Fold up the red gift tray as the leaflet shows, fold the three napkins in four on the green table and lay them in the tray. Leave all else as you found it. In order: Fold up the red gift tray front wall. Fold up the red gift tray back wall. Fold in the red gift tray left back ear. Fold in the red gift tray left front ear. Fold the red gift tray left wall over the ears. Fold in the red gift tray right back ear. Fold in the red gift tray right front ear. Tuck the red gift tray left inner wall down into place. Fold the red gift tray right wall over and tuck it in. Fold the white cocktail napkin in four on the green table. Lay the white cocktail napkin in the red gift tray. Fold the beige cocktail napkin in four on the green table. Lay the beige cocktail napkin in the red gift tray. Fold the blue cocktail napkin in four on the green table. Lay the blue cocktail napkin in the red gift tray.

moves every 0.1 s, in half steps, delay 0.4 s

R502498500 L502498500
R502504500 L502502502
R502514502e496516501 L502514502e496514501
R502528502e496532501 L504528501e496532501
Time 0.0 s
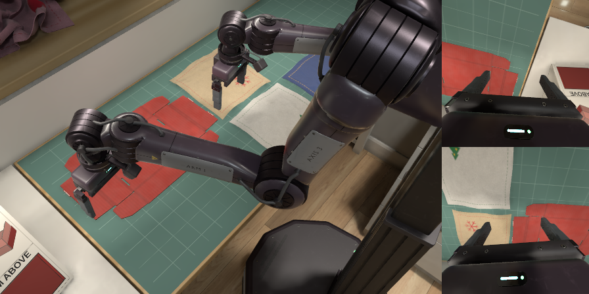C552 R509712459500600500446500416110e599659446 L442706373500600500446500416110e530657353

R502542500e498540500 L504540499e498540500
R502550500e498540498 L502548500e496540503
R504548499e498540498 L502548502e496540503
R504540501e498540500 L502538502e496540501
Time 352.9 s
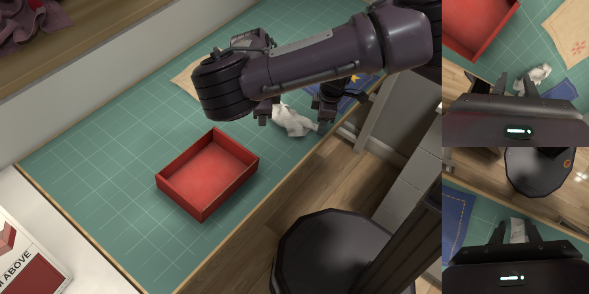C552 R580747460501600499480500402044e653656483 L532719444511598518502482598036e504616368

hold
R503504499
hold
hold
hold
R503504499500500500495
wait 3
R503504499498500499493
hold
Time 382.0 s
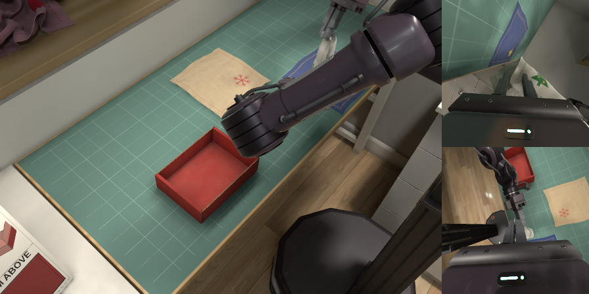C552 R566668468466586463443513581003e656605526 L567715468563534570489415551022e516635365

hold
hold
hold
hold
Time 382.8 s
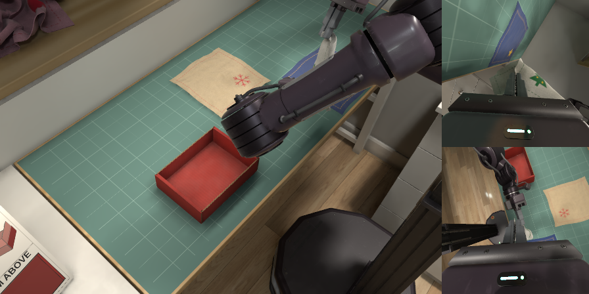C552 R566668468466586463443513581003e656605526 L567715468563534570489415551002e516635365

R508510502497494510500 L479482468480490482500
R510510503497494510500 L480480469481490485500
R511510501495494509500 L482480470481490485500
R513510500495496509500 L482478470479490484500
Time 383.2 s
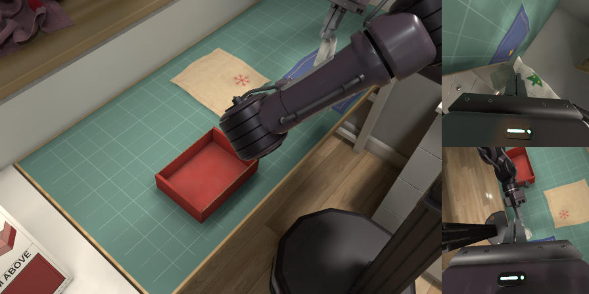C552 R567670468465585461440512579003e658605526 L564714465563535570483419556002e515634362

R512508502495496509500 L482476470477488483500
R513506500495496509500 L484474471479488484500
R515508501497496510500 L487472470478488486500e489470474
R515508501497494510500 L487470470478488486500
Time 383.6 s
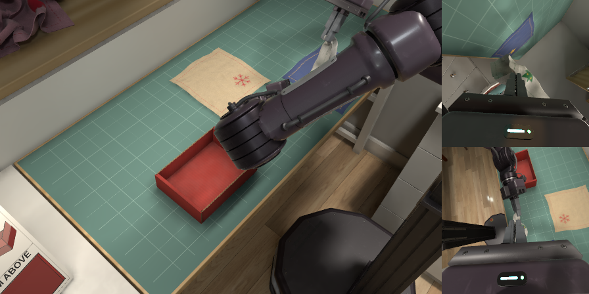C552 R569672469461581457436510576003e665605525 L559710459562538569469432566002e513629354

R512508502495494509500 L487470473478490486500
R511510501496496507500 L488470475477490488500
R512510499496496507500 L489468478479488489500
R513510500495496509500 L491468479479486489500
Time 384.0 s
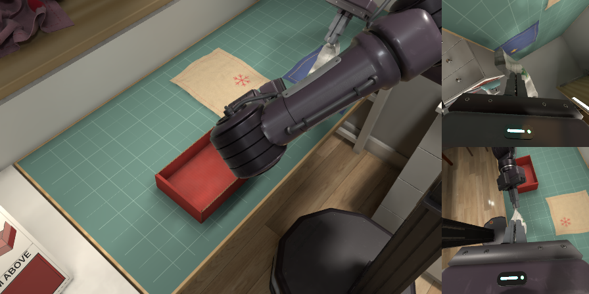C552 R572674469457577453433507574003e673604523 L555704451560544567453451573002e511621345

R512510499497496510500 L493466478479488489500
R512510499498496508500 L495466479481488490500
R512510499498496508500 L496464482480488491500
R512512499498496508500 L499464481480486491500
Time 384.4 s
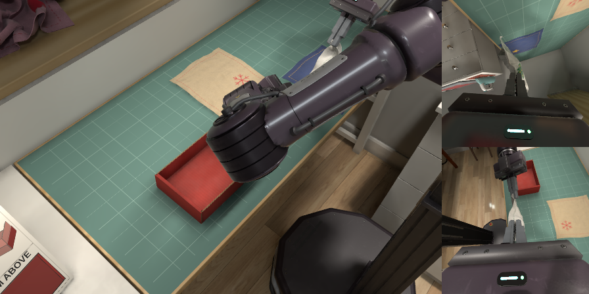C552 R574676470454573449430506571003e676604522 L552698447558549565444466575002e510616340

R512512499496496507500 L499462481480486491500
R512510499496498507500 L501464482481488492500
R510508498499498506500 L502470488485490494500
R506506497500498504500 L502478492488492496500
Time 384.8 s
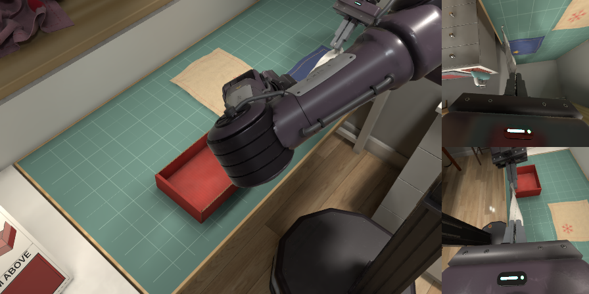C552 R576679470451569446427503569003e679603520 L550690443556554563434483573002e511610335

L501488494
R503500499
hold
hold
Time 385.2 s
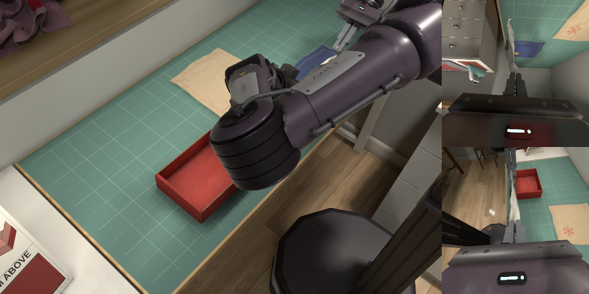C552 R578682470449564443426500567003e681603519 L550682439553561560426498567002e512604330

hold
hold
hold
hold
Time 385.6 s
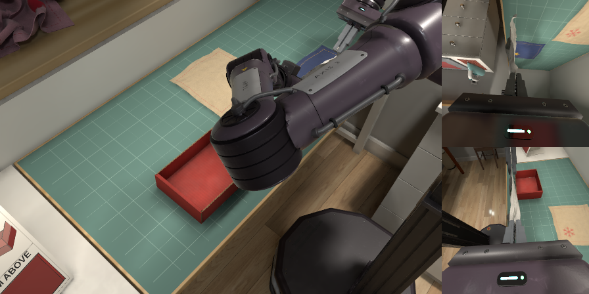C552 R578682470449564443426500567003e681603519 L550681439552561559425500567002e512604330

hold
hold
hold
hold
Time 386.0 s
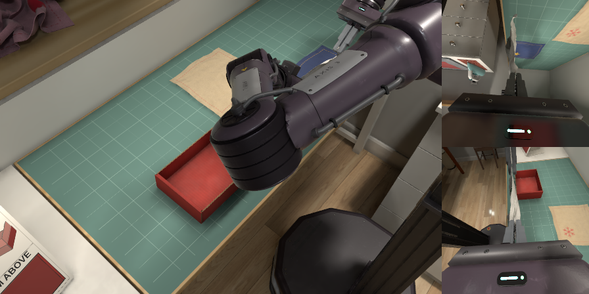C552 R578682470449564443426500567003e681603519 L550681439552561559425499567002e512604330

hold
R503500499500500500509
hold
hold
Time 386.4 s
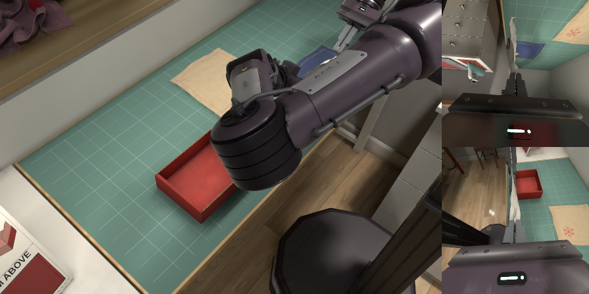C552 R578682470449564443426500567003e681603519 L550681439552561559425499567002e512604330

hold
R502498501
R504498502499498502500
R507498504
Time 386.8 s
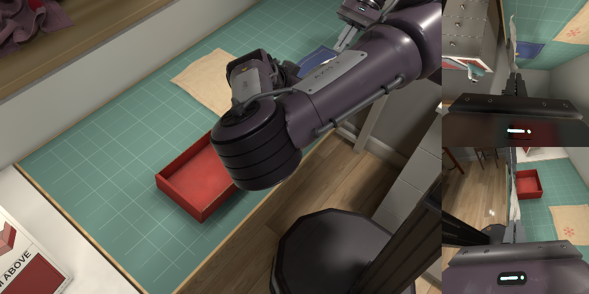C552 R579682470449564443426500567004e681603519 L550681439552561559425499567002e512604330

R508498506499500502500
R508498506
R508500506499500502500
R509500505
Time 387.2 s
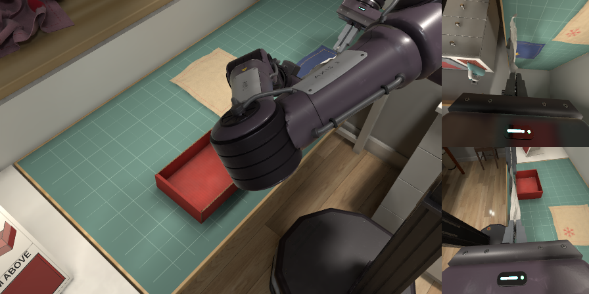C552 R579682470449563442425500566004e682603519 L550681439552561559425499567002e512604330

R511498506497500501500
R510498507
R510498507499500502500
R510498507499500502500
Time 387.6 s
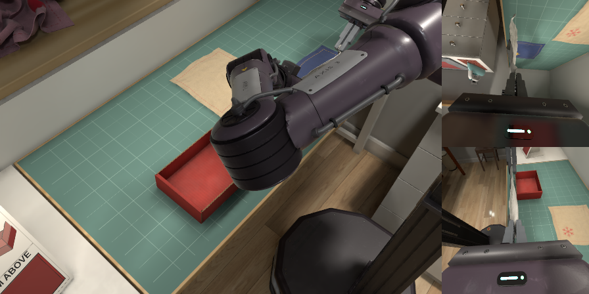C552 R580682472448562442425499566004e683602518 L550681439552561559425499567002e512604330

R510500507
R510500507499500502509
R510498507
R510498510500500500500
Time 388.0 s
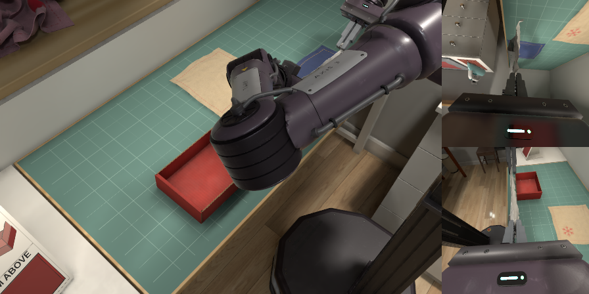C552 R582681474447560441425500567004e685600518 L550681439552561559425499567002e512604330

R508498506
R505498503499500502509
R505498503
hold
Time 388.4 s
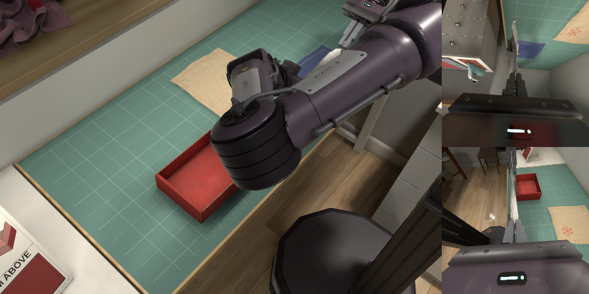C552 R583681475446559440426499567003e686600517 L551681439552561559425499567002e512604330

hold
hold
hold
hold
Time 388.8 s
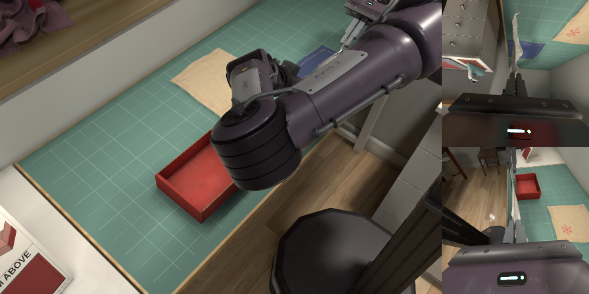C552 R584681477446559440425499567003e687599517 L550681439552561559425499567002e512604330

hold
hold
hold
hold
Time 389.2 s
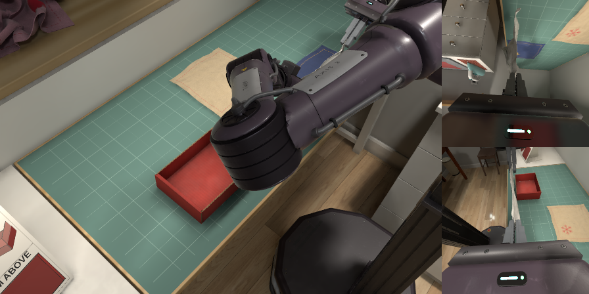C552 R584681477446559440425499567003e687599517 L550681439552561559425499567002e512604330

hold
hold
hold
hold
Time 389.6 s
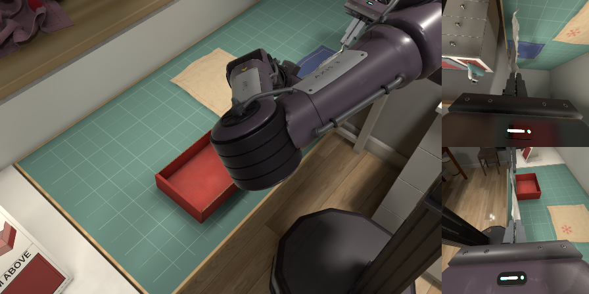C552 R584681477446559440425499567003e687599517 L550681439552561559425499567002e512604330

hold
hold
hold
hold
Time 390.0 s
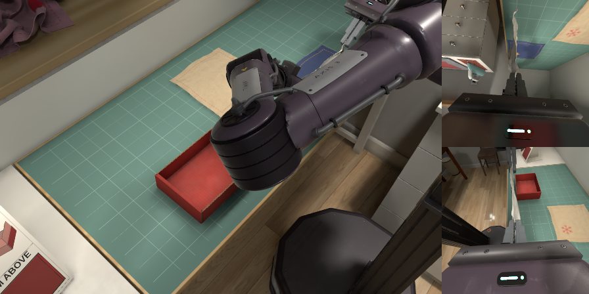C552 R584681477446559440425499567003e687599517 L550681439552561559425499567002e512604330

hold
hold
hold
hold
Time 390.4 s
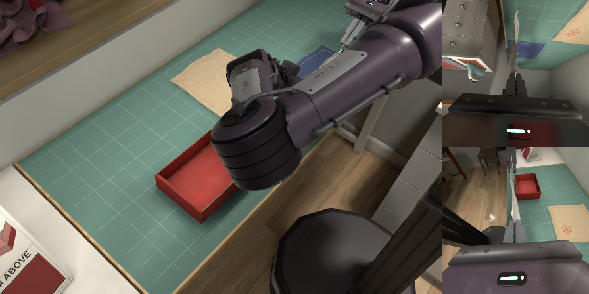C552 R584681477446559440425499567003e687599517 L550681439552561559425499567002e512604330

hold
hold
hold
hold
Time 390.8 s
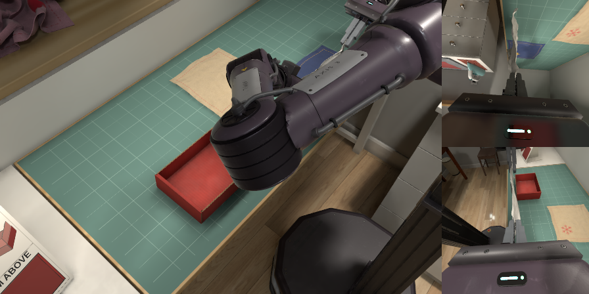C552 R584681477446559440425499567003e687599517 L550681439552561559425499567002e512604330

hold
hold
R504506488501500498500 L505506491498500499500
R506516480505500496500 L509514482497500501500
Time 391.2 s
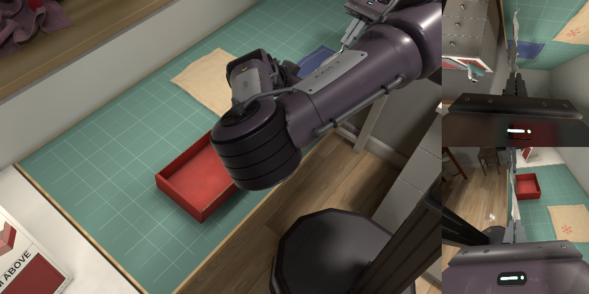C552 R584681477446559440425499567003e687599517 L550681439552561559425499567002e512604330

R507526479507500495500 L510526481496500503500
R506532480508500493500 L508534486495500504500
R499536493508500493500 L499536497494500506500
R492538507508500493500 L491538509494500506500
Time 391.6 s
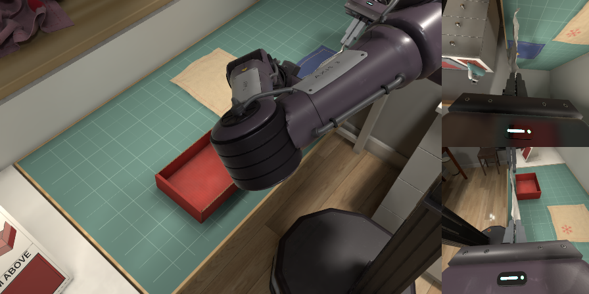C552 R585682476446559440425500567003e687599517 L551682438553561559425500567002e512604330

R483540514506500494500 L483540516493500505500
R479538518505500496500 L479536518493500505500
R479536518507500495500 L479532518494500506500
R480532516507500495500 L480530516494500506500
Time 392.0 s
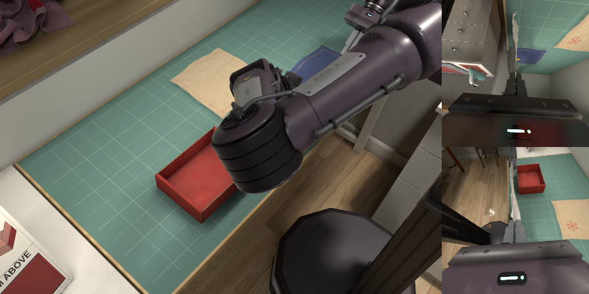C552 R585690473450566444425499567003e683604518 L551690436550566556426500567002e511607332

R479528518507500495500 L479530518494500506500e490516536
R477528522507500495500 L478528520494498506500e489514537
R474528523506500494500 L475526521494498506500
R474528523506500494500 L474526523494500506500
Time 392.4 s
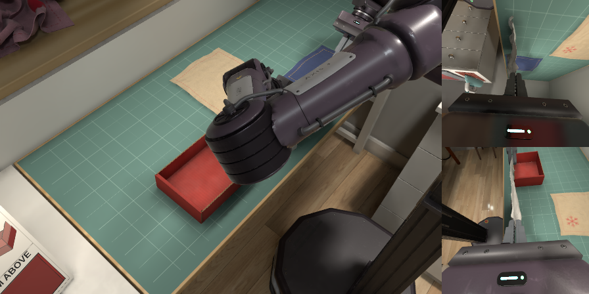C552 R580699477453570447425500566003e676610520 L546698440548570553426500567002e510612338

R474526523507502495500 L474526523493500505500
R477526522507500495500 L474526523493500505500
R477526522507500495500 L475524521494500506500
R474526523507500495500 L477524522494500506500
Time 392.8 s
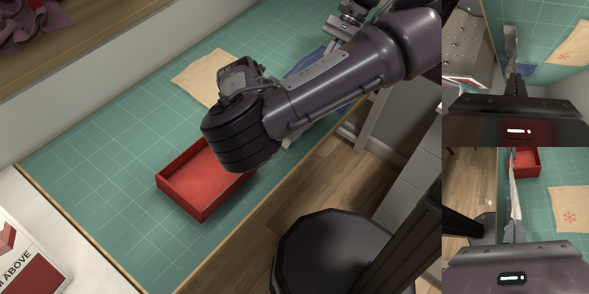C552 R575704481455574450425500566003e670613521 L542704445545574551425500566002e508615344

R474524523507500495500 L475526521494500506500
R474524523507500495500 L475524521493500505500
R479520518506500494500 L480518516494500506500
R486512513505500496500 L487512511495500504500
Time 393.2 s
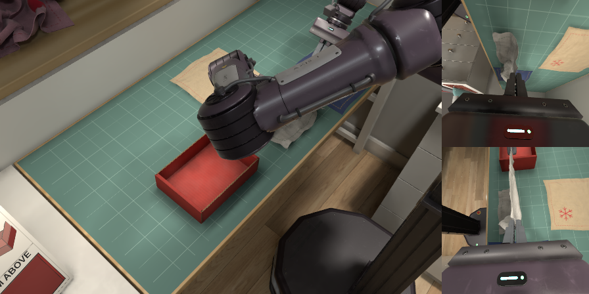C552 R569711487458578454425500566003e663617521 L536710450542578547425500567002e507618352

R494504506 L493506505
hold
hold
hold
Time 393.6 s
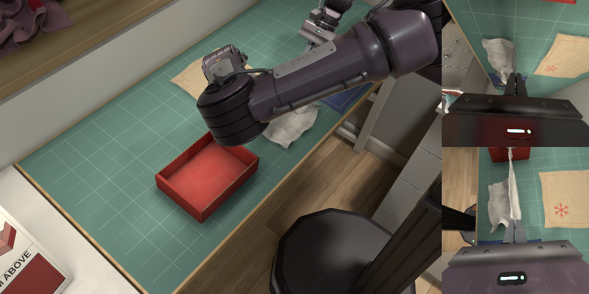C552 R563717492462582457425500566003e653620521 L530716455538582542426500567002e506621361

hold
hold
hold
hold
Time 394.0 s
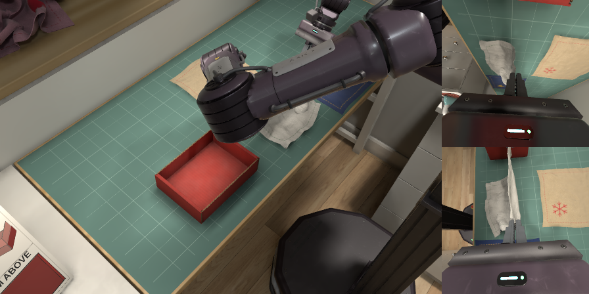C552 R563717493463583458425500566003e653620521 L529716456538582542426500567002e506621361

hold
R507502495505502503500 L509502496501500507500
R513506493512504507500 L515506492500500516500
R521510491518504509500 L522510489501498523500
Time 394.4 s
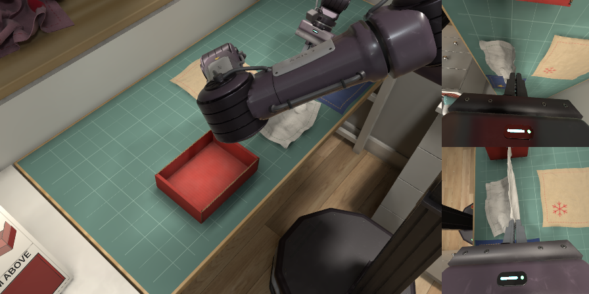C552 R562717493463583458425500566003e653620521 L529716456538582542426500567002e506621361

R526514489520504509500 L527512487504498527500
R525516486519504510500 L527516487506498526500
R523516487517504511500 L525518486507496524500
R522518489515504510500 L524518485507496522500
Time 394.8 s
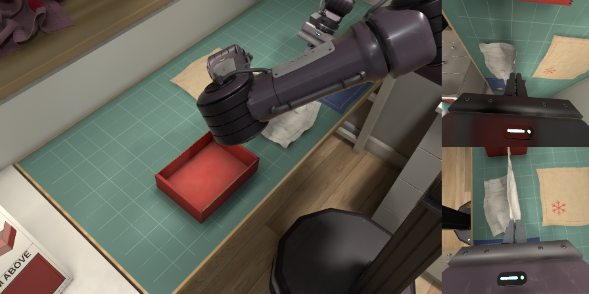C552 R565718492458584466427491567003e658620521 L532718455529586542426492567002e507622359

R520522488515504510500 L524520485507496522500
R520522488512504511500 L523522487507494520500e511514497
R520522488512504511500 L525522488508494518500
R520524488512502511500 L521524486508494518500
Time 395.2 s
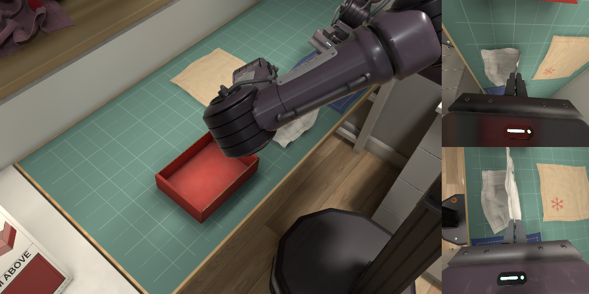C552 R570723489451585478430477567003e665621519 L538722452512588547427475564002e509624355

R520524488510502510500 L522524485508494518500
R518524487510506510500e502514492 L519524485508494515500
R517524486510508510500e488512496 L519524485508496515500
R516524488511508508500e477510501 L518524487510496515500
